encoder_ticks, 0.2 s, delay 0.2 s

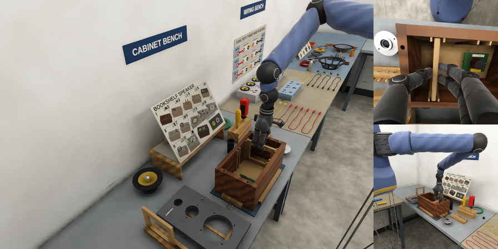R joints 96 55 -123 127 -64 -13 80, 546 -307 154, 1 3 -100, 21 98 3, 7, tips 0 -17 176, 15 13 178, -15 13 178. Torso joints 890. Base. Camera 437 629 890, 40 -73 -56, -90 -44 -6
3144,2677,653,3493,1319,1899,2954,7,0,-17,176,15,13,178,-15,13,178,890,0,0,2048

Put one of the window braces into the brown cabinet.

3143,2677,653,3492,1320,1898,2953,24,0,-25,177,15,25,179,-15,24,178,890,0,0,2048
